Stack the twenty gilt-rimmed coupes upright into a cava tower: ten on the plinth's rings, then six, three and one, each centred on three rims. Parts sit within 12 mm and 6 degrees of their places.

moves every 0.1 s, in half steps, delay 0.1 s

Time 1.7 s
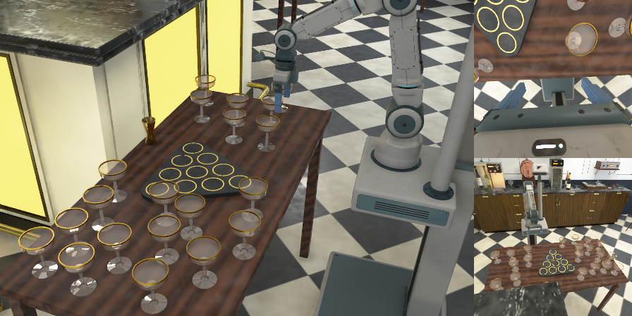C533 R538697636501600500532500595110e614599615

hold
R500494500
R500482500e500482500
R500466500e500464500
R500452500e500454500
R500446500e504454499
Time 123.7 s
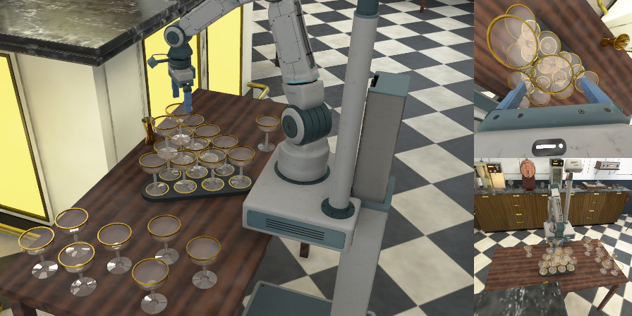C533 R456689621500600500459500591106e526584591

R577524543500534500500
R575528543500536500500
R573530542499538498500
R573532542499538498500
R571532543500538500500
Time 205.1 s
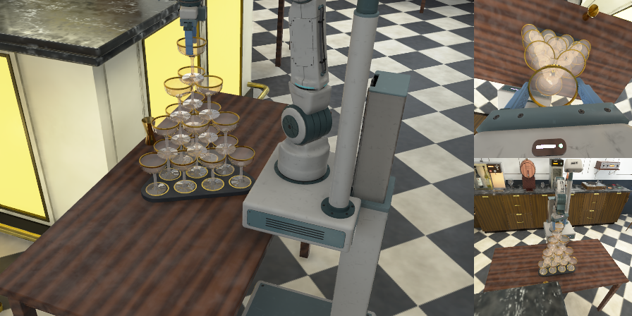C533 R465640614500600500503500600086e540577568

hold
hold
R500498500
hold
hold
hold
R500500500500500500511
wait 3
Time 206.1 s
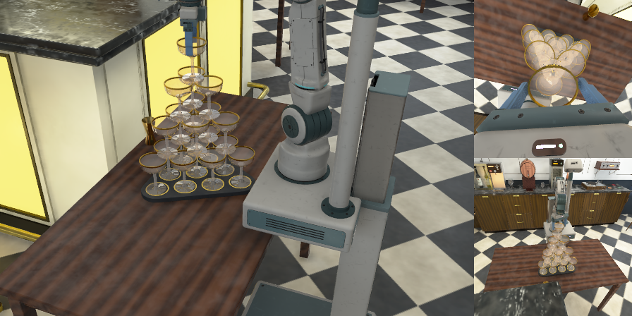C533 R465640614500600500503500600097e540577568

R500496500
R500486500
R501470502
R503448503
R507438506501494502509
R513446512501484508500
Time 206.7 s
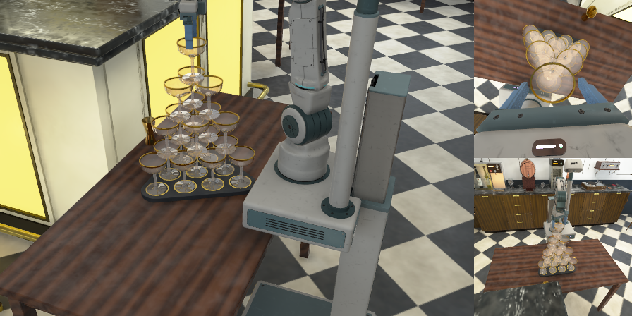C533 R465632615500600500503500600097e541577568

R520458518501476513500
R527462524498470516500
R531464529498468516500
R534466532498466516500
R537470533496464517500
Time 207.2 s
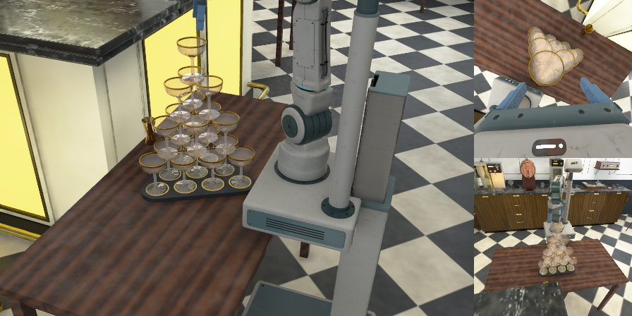C533 R472621620487599497478500598106e545577564

R539474534493464516500
R539480534493466516500
R538488530494470513500
R534494525495478510500
R528504521498486505500
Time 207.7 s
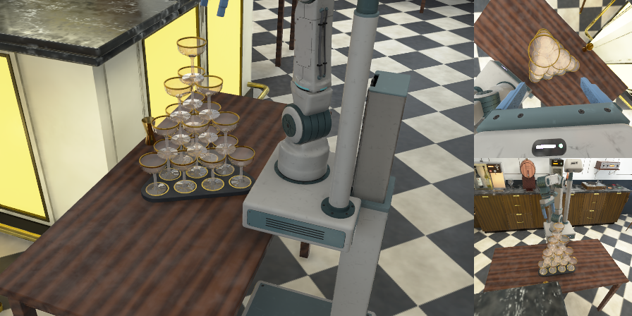C533 R481615628477596487452500588106e545577566

R519510516
hold
R501502502
hold
hold
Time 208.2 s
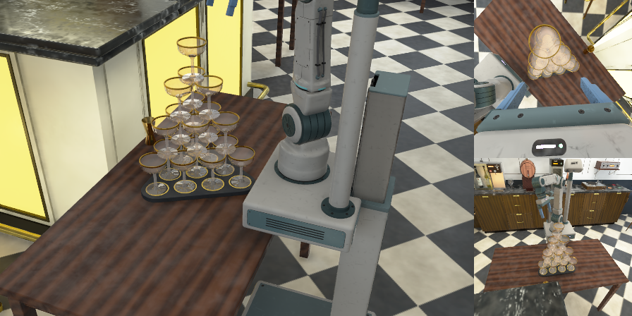C533 R485616631475596485446500584106e545577567

hold
hold
hold
hold
hold
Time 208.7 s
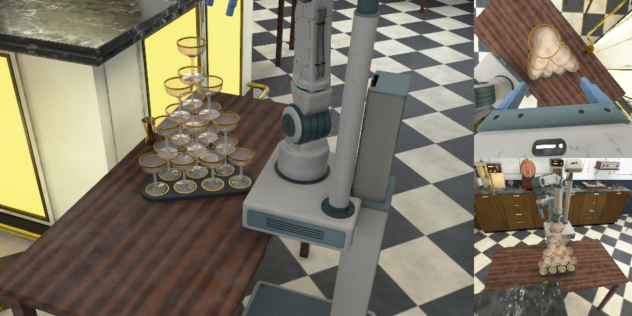C533 R485616631475596485446500584106e545577567

hold
hold
hold
hold
hold
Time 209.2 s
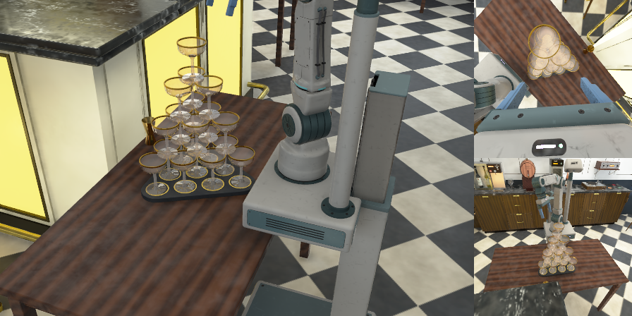C533 R485616631475596485446500584106e545577567

done
